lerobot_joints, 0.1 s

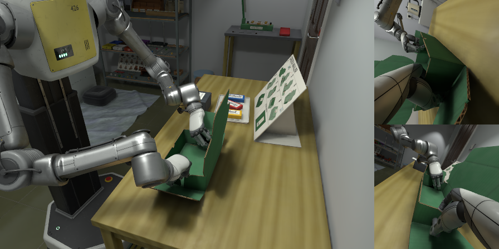R joints 25 25 -25 94 75 -72 -42, 571 -93 797, -10 26 -96, 24 94 23, 0, tips 18 42 123, 20 57 122, 7 48 68, -11 46 58. L joints 15 35 -43 108 24 -42 -39, 595 144 782, 62 10 -78, -17 99 -1, 0, tips 17 -40 134, 25 -53 134, 7 -53 133, -12 -47 60. Torso joints 768. Base. Camera 875 -632 1403, -37 76 -54, 90 44 0
{"right_j1.pos": 24.8, "right_j2.pos": 25.3, "right_j3.pos": -25.4, "right_j4.pos": 93.9, "right_j5.pos": 74.6, "right_j6.pos": -72.1, "right_j7.pos": -42.2, "right_grip.pos": 0, "right_thumb_x.pos": 18.2, "right_thumb_y.pos": 41.9, "right_thumb_z.pos": 122.9, "right_index_x.pos": 19.7, "right_index_y.pos": 56.5, "right_index_z.pos": 122.4, "right_middle_x.pos": 7.3, "right_middle_y.pos": 48.3, "right_middle_z.pos": 67.9, "right_ring_x.pos": -11.2, "right_ring_y.pos": 46.1, "right_ring_z.pos": 58.4, "left_j1.pos": 14.5, "left_j2.pos": 34.6, "left_j3.pos": -43.3, "left_j4.pos": 108.4, "left_j5.pos": 24.2, "left_j6.pos": -42.4, "left_j7.pos": -39.0, "left_grip.pos": 0, "left_thumb_x.pos": 16.9, "left_thumb_y.pos": -40.5, "left_thumb_z.pos": 134.2, "left_index_x.pos": 24.9, "left_index_y.pos": -53.0, "left_index_z.pos": 134.2, "left_middle_x.pos": 6.8, "left_middle_y.pos": -53.2, "left_middle_z.pos": 132.7, "left_ring_x.pos": -11.6, "left_ring_y.pos": -47.2, "left_ring_z.pos": 60.0, "t1.pos": 768.1, "forward.pos": 0.0, "left.pos": 0.0, "turn_left.pos": 0.0}

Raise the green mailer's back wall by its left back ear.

{"right_j1.pos": 25.5, "right_j2.pos": 24.6, "right_j3.pos": -25.9, "right_j4.pos": 90.4, "right_j5.pos": 75.7, "right_j6.pos": -73.0, "right_j7.pos": -41.6, "right_grip.pos": 0, "right_thumb_x.pos": 21.2, "right_thumb_y.pos": 68.9, "right_thumb_z.pos": 107.8, "right_index_x.pos": 24.8, "right_index_y.pos": 34.3, "right_index_z.pos": 107.4, "right_middle_x.pos": 7.2, "right_middle_y.pos": 47.9, "right_middle_z.pos": 68.5, "right_ring_x.pos": -10.7, "right_ring_y.pos": 46.3, "right_ring_z.pos": 60.6, "left_j1.pos": 15.0, "left_j2.pos": 34.5, "left_j3.pos": -43.9, "left_j4.pos": 107.1, "left_j5.pos": 25.4, "left_j6.pos": -42.5, "left_j7.pos": -39.2, "left_grip.pos": 0, "left_thumb_x.pos": 20.9, "left_thumb_y.pos": -73.5, "left_thumb_z.pos": 119.2, "left_index_x.pos": 20.9, "left_index_y.pos": -40.0, "left_index_z.pos": 128.2, "left_middle_x.pos": 4.8, "left_middle_y.pos": -41.2, "left_middle_z.pos": 126.7, "left_ring_x.pos": -11.6, "left_ring_y.pos": -47.1, "left_ring_z.pos": 60.1, "t1.pos": 766.0, "forward.pos": 0.0, "left.pos": 0.0, "turn_left.pos": 0.0}
